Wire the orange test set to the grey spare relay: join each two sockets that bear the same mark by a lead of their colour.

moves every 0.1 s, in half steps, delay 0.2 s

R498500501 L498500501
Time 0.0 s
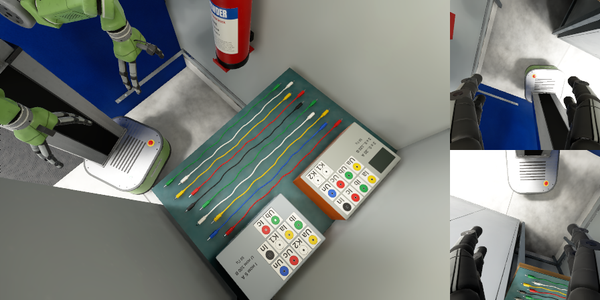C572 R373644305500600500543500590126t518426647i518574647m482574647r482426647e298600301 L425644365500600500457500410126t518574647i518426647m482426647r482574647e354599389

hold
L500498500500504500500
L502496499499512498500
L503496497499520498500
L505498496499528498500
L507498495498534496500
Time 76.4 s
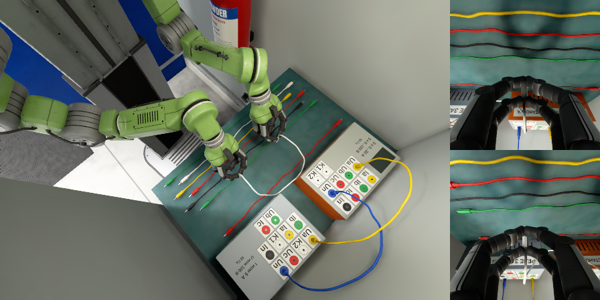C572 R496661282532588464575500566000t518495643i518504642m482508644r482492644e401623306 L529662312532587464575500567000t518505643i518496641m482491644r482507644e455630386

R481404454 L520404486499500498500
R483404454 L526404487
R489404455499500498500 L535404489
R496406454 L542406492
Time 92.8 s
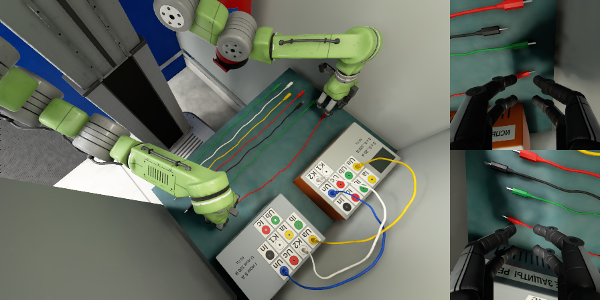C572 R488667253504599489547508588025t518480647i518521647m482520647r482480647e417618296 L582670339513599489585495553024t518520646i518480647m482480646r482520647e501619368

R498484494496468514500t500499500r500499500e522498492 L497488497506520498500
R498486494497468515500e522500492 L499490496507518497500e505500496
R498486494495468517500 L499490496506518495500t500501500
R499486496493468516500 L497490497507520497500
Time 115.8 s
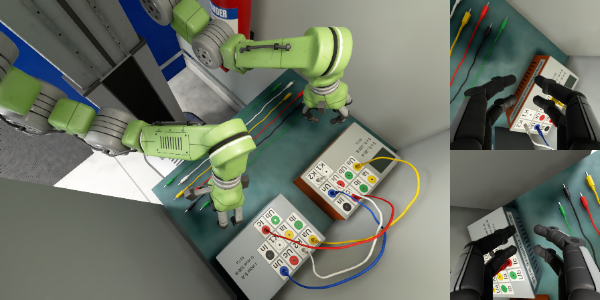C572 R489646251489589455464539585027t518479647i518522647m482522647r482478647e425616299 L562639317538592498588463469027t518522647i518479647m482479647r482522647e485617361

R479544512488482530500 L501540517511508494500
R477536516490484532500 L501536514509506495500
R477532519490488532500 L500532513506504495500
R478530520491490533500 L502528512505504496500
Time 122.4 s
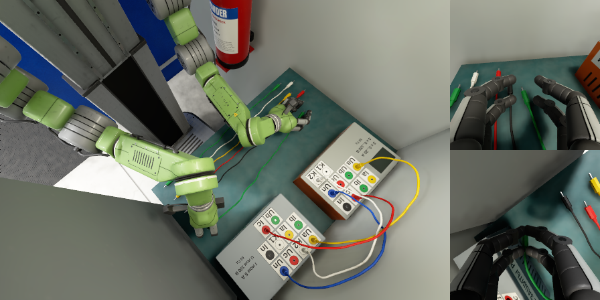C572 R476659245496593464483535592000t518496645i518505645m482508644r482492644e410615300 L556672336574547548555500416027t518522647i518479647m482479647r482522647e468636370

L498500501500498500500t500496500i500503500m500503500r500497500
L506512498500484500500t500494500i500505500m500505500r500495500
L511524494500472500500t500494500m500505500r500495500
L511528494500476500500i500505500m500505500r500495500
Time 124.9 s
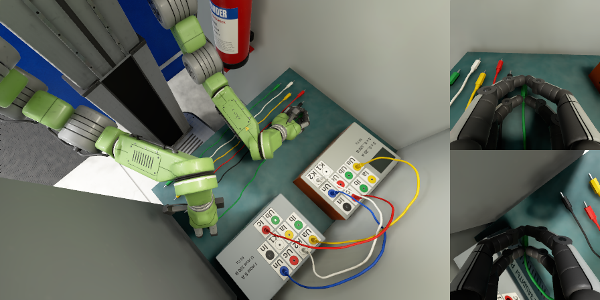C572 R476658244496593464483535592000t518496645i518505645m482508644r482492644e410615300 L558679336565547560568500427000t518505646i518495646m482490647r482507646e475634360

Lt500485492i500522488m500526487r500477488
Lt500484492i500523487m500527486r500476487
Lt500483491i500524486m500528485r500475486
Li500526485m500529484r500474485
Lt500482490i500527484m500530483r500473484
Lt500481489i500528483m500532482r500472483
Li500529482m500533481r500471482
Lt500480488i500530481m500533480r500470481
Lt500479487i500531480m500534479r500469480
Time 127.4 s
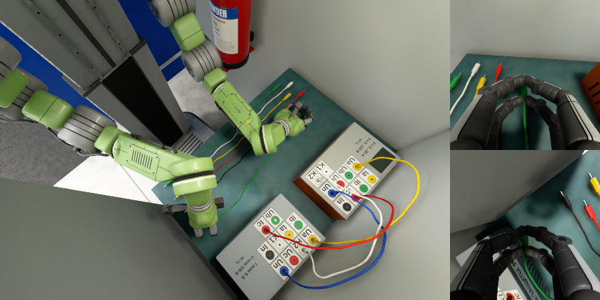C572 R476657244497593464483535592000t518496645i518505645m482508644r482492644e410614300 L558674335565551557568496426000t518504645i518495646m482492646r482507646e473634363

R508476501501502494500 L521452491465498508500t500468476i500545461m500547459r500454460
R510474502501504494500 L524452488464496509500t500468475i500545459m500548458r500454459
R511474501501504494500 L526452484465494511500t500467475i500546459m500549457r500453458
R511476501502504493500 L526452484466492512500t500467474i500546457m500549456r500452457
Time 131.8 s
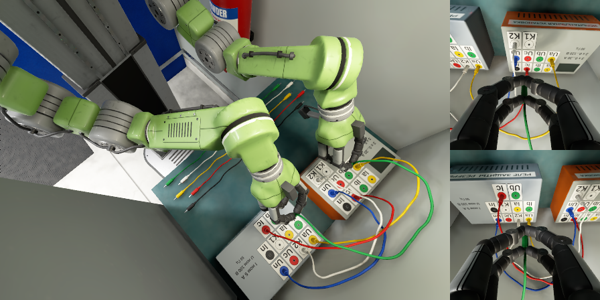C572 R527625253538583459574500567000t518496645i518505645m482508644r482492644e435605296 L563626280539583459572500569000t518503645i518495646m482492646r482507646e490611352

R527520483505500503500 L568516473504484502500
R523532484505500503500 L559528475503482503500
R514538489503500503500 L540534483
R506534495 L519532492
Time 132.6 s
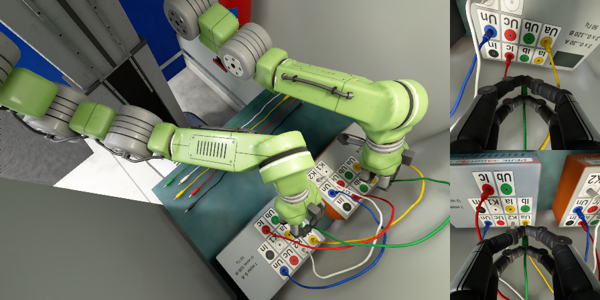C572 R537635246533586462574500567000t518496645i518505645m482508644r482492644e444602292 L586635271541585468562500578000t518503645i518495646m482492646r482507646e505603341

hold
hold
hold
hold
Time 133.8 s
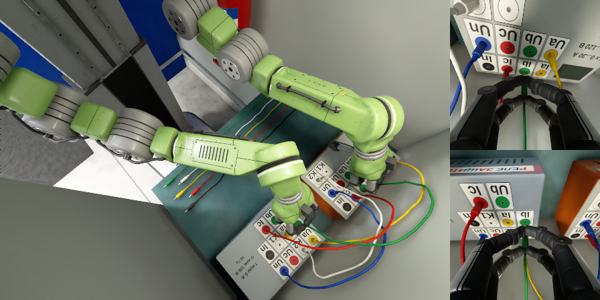C572 R537647247533587463574501567000t518496645i518505645m482508644r482492644e443606292 L586647270541585468562499578000t518503645i518495646m482492646r482507646e503607342

R496514501 L496516501
R497512500 L497514500
R497510500
hold
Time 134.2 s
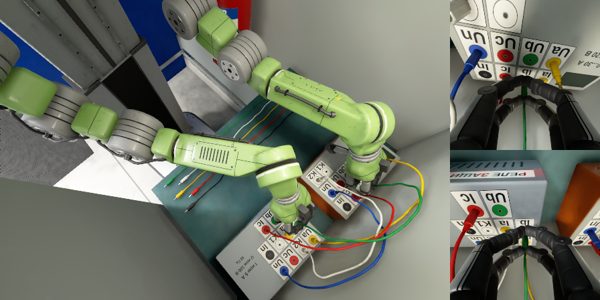C572 R537652247533587463574501567000t518496645i518505645m482508644r482492644e443608292 L586651270541585468562499578000t518503645i518495646m482492646r482507646e503609342

hold
hold
R497510500 L497512503
R497518503 L497516503
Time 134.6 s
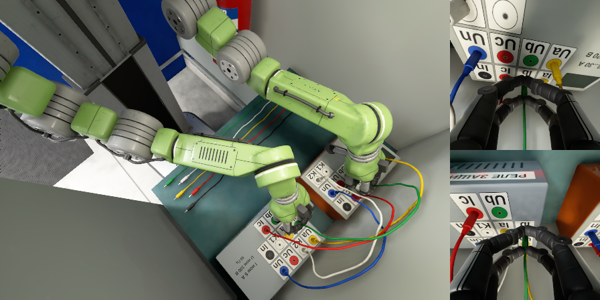C572 R537653247533586462574500567000t518496645i518505645m482508644r482492644e443608292 L586652270542585468562499578000t518503645i518495646m482492646r482507646e503609342

R495526504 L495526504
R494536502 L495534504
R496544501 L498544504
R496548501 L500546503
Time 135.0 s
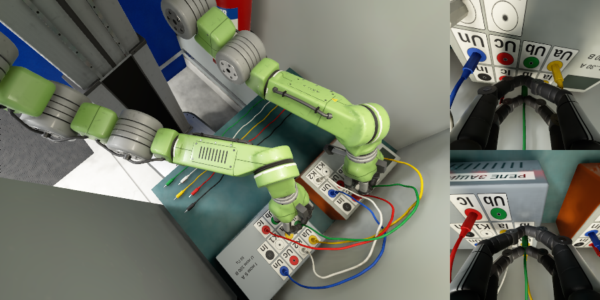C572 R537653247534586462574500567000t518496645i518505645m482508644r482492644e442609293 L585653270543584467562499578000t518503645i518495646m482492646r482507646e503610342

R496546501 L498546504
R496542501 L500542503
R497524500 L500524500
R499506498 L500506500
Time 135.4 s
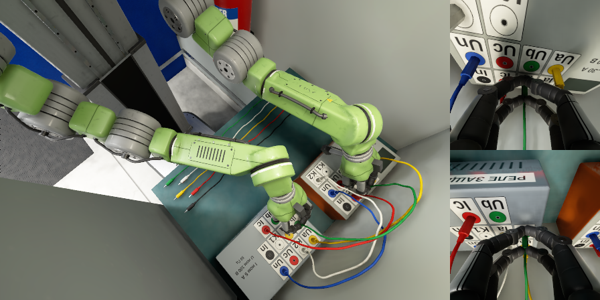C572 R537655247536585461575499567000t518496645i518505645m482508644r482492644e442610293 L585654271544583466562499579000t518503645i518495646m482492646r482507646e502611343

R499502498 L500502500
R497502500 L500502500
hold
hold
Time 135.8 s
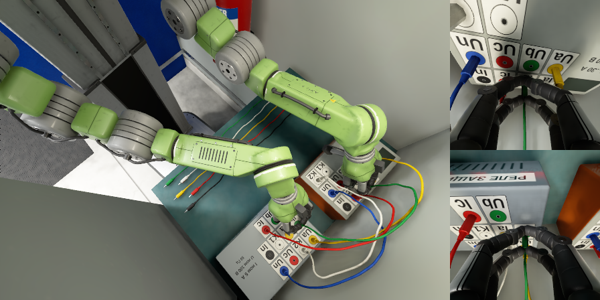C572 R537655247534586462574500567000t518496645i518505645m482508644r482492644e442609292 L585654271542585467562499578000t518503645i518495646m482492646r482507646e502610343

L498498501500500500500
hold
hold
hold
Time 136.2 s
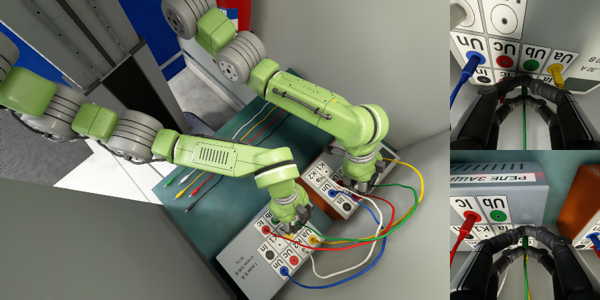C572 R537655247533586462574500567000t518496645i518505645m482508644r482492644e442609292 L585654271542585468562499578000t518503645i518495646m482492646r482507646e502610343

hold
Rt500529479i500459465m500460469r500540469 Lt500472479i500542464m500545463r500456463
Rt500511493i500480488m500480489r500520489 Lt500490493i500521487m500523486r500478486
Rt500493501i500505500m500502501r500499501 Lt500508501i500496500m500499499r500502499
Rt501490502i500510502m500507503r500493503 Lt500511502i500491501m500493500r500508500
Ri500510502m500508503r500492503 Lm500492501r500509501
Rt500495501m500507502r500492502 Lm500493501r500508501
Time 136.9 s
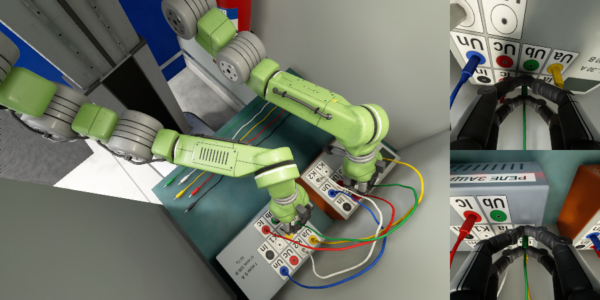C572 R537654247533586462574500567000t518494645i518505645m482508644r482492644e442609292 L585654271542585468562499578000t518506645i518495645m482492646r482507646e502610343

Rr500497501 Lr500503501
R497496500m500501500r500500499
R497478500500498500500m500499499r500502499 L497480500503502500500i500499500r500499500
R497452500500496503500t500499500 L497456500506504501500m500497501
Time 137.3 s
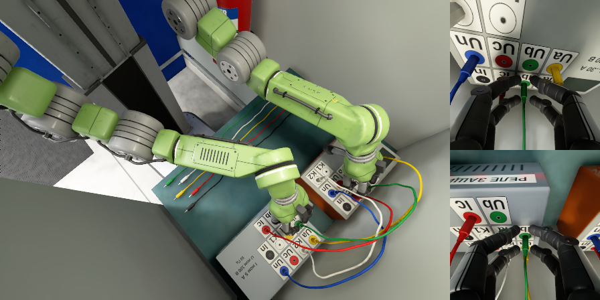C572 R537655247533587463574501567012t518486646i518513646m482516647r482484647e442609292 L586654271542585468562499578012t518515647i518486646m482486646r482516647e502610343

R496424501499492506500m500499500 L497426503506508501500
R494406502499488508500i500501500r500499500 L495408507508514501500t500501500i500499500m500497500r500501500
R491404505497482513500 L495404509514522499500m500500499
R487414506498476517500t500498500i500502500m500501500r500498500 L494414512517526499500t500502500i500498500
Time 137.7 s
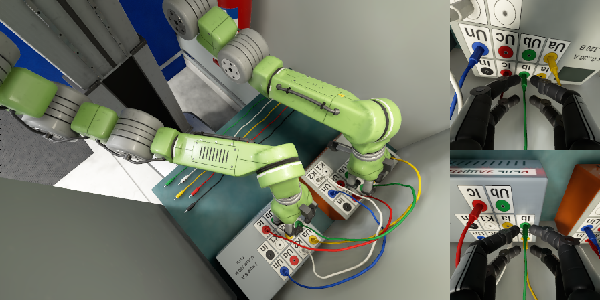C572 R537646247532587463572502569013t518485646i518515647m482515646r482485646e443606292 L585646271540586469565497576013t518515647i518485647m482483647r482515647e504606342

R482442507498474520500 L491442520520528499500t500501500m500501500r500501500
R476474509496472521500i500502500m500502500 L486472530522528498500t500502500i500498500m500499500r500502500
R466494515496470521500t500499500i500502500m500502500r500498500 L474492544522528498500i500498500r500503500
R455496521496470521500t500498500i500502500m500502500 L464496560520528499500r500503500
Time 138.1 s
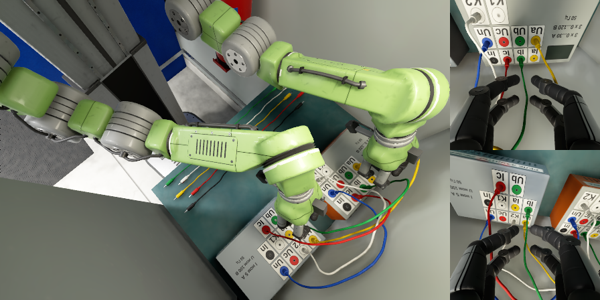C572 R534629248528590467559511580017t518483646i518516647m482516647r482484646e446597291 L584629274536589472577488563016t518517647i518484647m482483646r482516647e507598340

R446498526495472522500t500498500i500502500m500502500r500497500 L457498571520528496500t500502500i500498500m500498500r500504500
R443500528493472523500r500498500 L454498576520528496500r500504500
R443502528492472522500t500498500i500503500m500503500r500497500 L453502582520528496500t500503500i500497500m500497500
R443502528494472521500i500502500m500502500r500498500 L454502583522528495500t500501500i500498500m500498500r500501500
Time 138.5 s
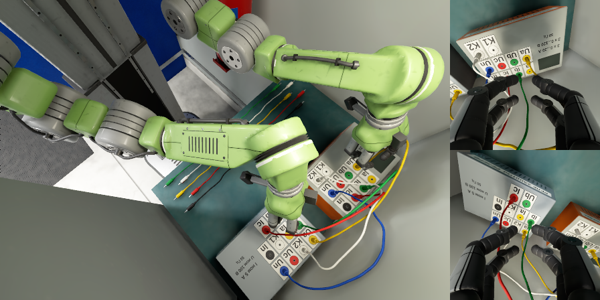C572 R526628252521593469538521590021t518482646i518518647m482518647r482482646e443597292 L578628285533592479588479543020t518518647i518482647m482482646r482519647e503600345

R445504527494474521500t500498500i500503500m500503500r500498500 L457504581525528495500t500502500i500497500m500498500r500501500
R448502524494476521500t500498500 L461504576525528495500
R455504521494478518500 L472506567523528494500m500499500
R463506515494482515500 L481508556523528494500
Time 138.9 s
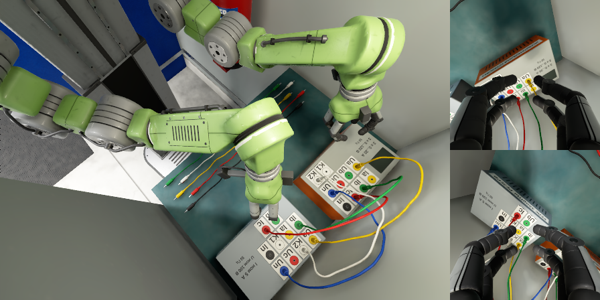C572 R514628258513594467515531594025t518480646i518521647m482521647r482479646e436599296 L569628303533593486593470520025t518520647i518480647m482479646r482521647e494606354

R466512512494484515500 L488516549525526493500
R468514511496484514500 L491524543524526491500
R469520510496486514500 L496534539524526491500
R469524510496486514500 L499540540524526491500
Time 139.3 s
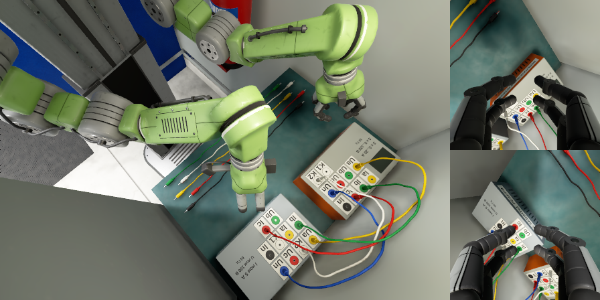C572 R506630261507593465497536593028t518478646i518522647m482522647r482479646e431601299 L565630316536593495593464495027t518522647i518478647m482479646r482522647e489610359

R468528508493486513500 L497548538524526488500
R468532508493486513500 L498554535524526488500
R467536506494486512500 L496558534524524488500
R468538505494486512500e485512504 L496560534526522487500e468546521
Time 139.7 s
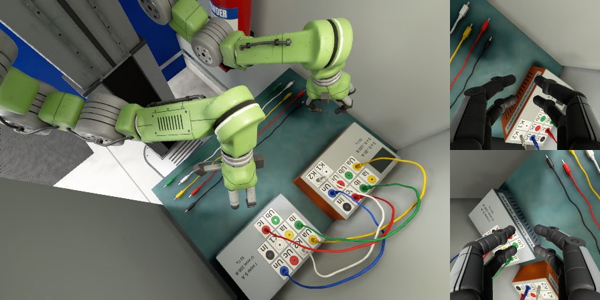C572 R499635263502592461483538591028t518478646i518522647m482522647r482479646e426604301 L565639324542591503587460470027t518522647i518478647m482479646r482522647e484618363

R470540504494488512500 L494558531527522486500
R473540504496490511500 L491552528527522486500
R474538503496492508500 L490542526527520486500
R476536502496492508500 L486538527528518487500
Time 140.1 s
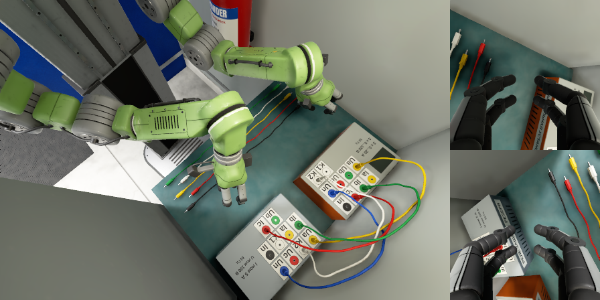C572 R493643264498590457471540587028t518478646i518522647m482522647r482479646e421608302 L565652332551585511576461448027t518522647i518478647m482479646r482522647e476628368

R480534501496492508500 L483534527530516486500
R483530501498494507500 L482530525530514486500
R486526501497496505500 L480528524531514485500
R486522501498496504500 L479526522533512486500
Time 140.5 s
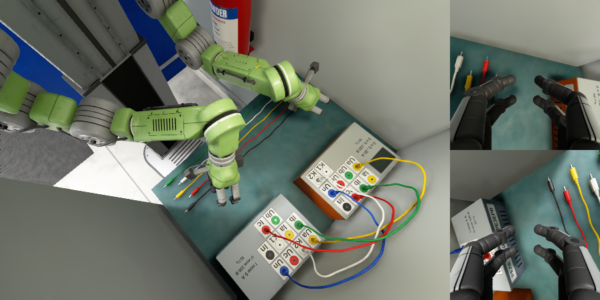C572 R488651264495589455463540584028t518478646i518522647m482522647r482479646e417612303 L563660337561576521564467431027t518522647i518478647m482479646r482522647e468633374

R488520502498496504500 L480528519534510488500
R491516502 L480528519534508488500
R494508499498498501500 L481528518534506491500
L483528517534504491500
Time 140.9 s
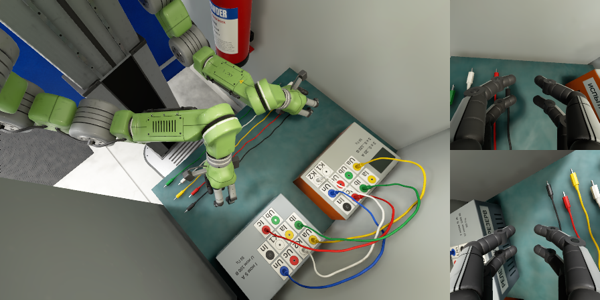C572 R485656264493588453459540582028t518478646i518522647m482522647r482479646e414614304 L559666342571563532555479419027t518522647i518478647m482479646r482522647e463635379

R498500501 L487524513528502493500
R498500501 L491518508522502495500
L495508504
L497502503504500499500
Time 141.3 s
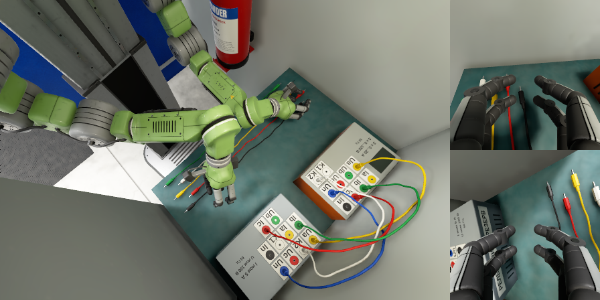C572 R485658264493588453458540581028t518478646i518522647m482522647r482479646e414615304 L556671346576550542551496414027t518522647i518478647m482479646r482522647e461637380

hold
hold
L502512499497498500500t500498500i500502500m500501500r500498500
L506524498t500495500i500505500m500505500r500495500
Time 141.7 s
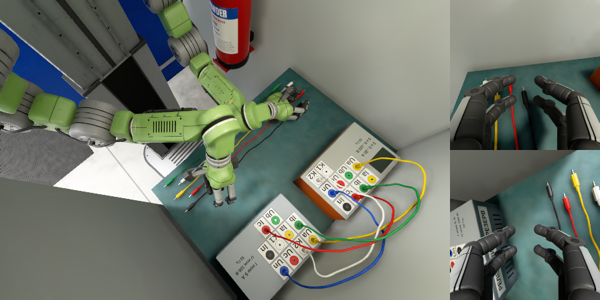C572 R485658264493588453458540581028t518478646i518522647m482522647r482479646e414615304 L555672347576546545550500414027t518522647i518478647m482479646r482522647e461637380

L506530498498498501500t500495500r500495500
L502528499t500495500i500505500m500505500r500495500
L497520500t500496498i500505498m500505498r500494498
L497510500t500487495i500518493m500518493r500481493
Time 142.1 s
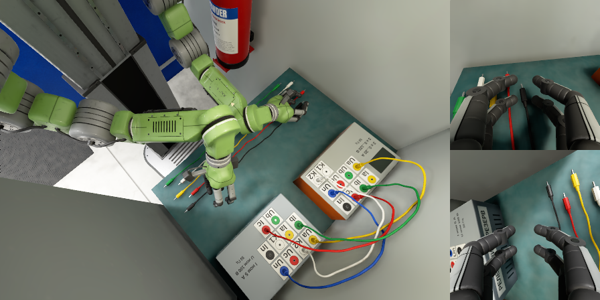C572 R485658264493588453458540581028t518478646i518522647m482522647r482479646e414615304 L556676346576547545551500414022t518518647i518481647m482481646r482519647e463637378

L498506501t500498499i500503499m500503499r500496499
L498506501t500492497i500512495m500511495r500488495
Lt500495498i500508497m500511496r500489495
L498502501t500492497i500510496m500512495r500488495
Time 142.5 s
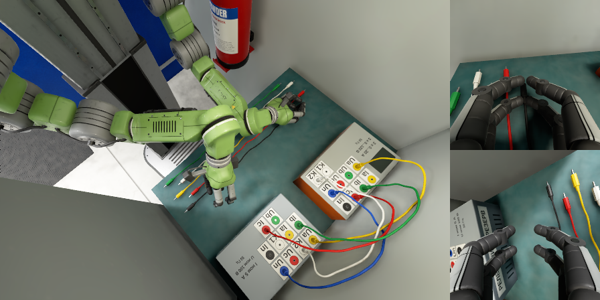C572 R485658264493588453458540581028t518478646i518522647m482522647r482479646e414615304 L557680346576547545552499414000t518508644i518493643m482490644r482509644e463638378

Lt500493498i500509497m500513495r500487495
Lt500493497i500510496m500514494r500486494
Lt500491497i500512495m500516493r500484493
Lt500490495i500514493m500518492r500482491
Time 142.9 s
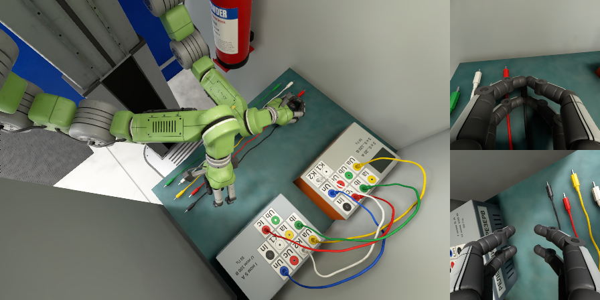C572 R485658264493588453458540581028t518478646i518522647m482522647r482479646e414615304 L557680346576547545552499414000t518507644i518495643m482491644r482508644e463638378

Lt500489495i500515492m500519491r500481491
L498504504t500488494i500516491m500521490r500480490
Lt500487494i500517491m500522489r500479489
Lt500486493i500519490m500523488r500477488
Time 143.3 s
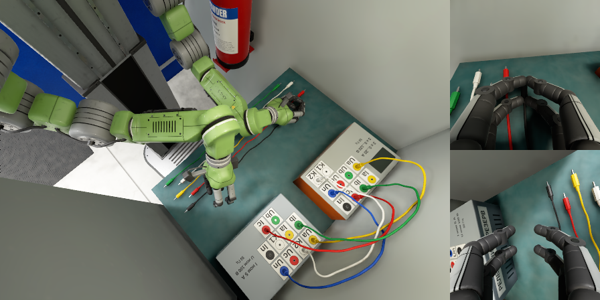C572 R485658264493588453458540581028t518478646i518522647m482522647r482479646e414615304 L557680346576547545552499414000t518506644i518495643m482491644r482508644e463638378

Li500520489m500524487r500476487
Lt500485492i500521488m500526486r500474486
Lt500484491i500522487m500527485r500473485
Lt500483490i500523486m500528484r500472484
L500502503t500482490i500525485m500529483r500471483
L500496503t500481489i500526484m500530482r500470481
L500488503i500526483m500531481r500469480
L500480503t500480488i500528482m500532480r500468479
L498478501t500479487i500528481m500533478r500467478
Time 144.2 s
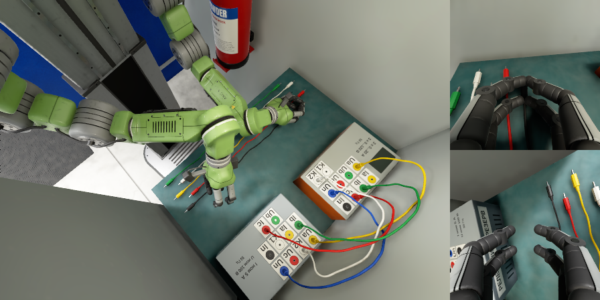C572 R485658264493588453458540581028t518478646i518522647m482522647r482479646e414615304 L556680346575547545552500414000t518506644i518496643m482491645r482507645e463638378

L496486501t500478486i500529480m500534477r500466477
L496494501i500530479m500535476r500465476
L498498501t500477485i500531478m500536475r500464475
Lt500476485i500532477m500537474r500463474
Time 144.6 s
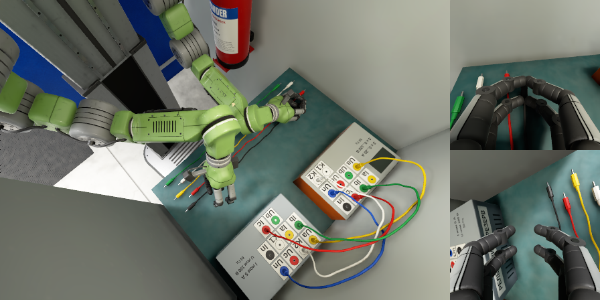C572 R485658264493588453458540581028t518478646i518522647m482522647r482479646e414615304 L557676346575547545552499414000t518505644i518496643m482491645r482507645e462637378

Lt500476484i500533476m500538473r500463473
L500492500496500501500t500475483i500534475m500539472r500462471
L503482503488498502500t501474483i500535474m500540471r500461471
L507472505477498503500t501474482i500535473m500540470r500460469
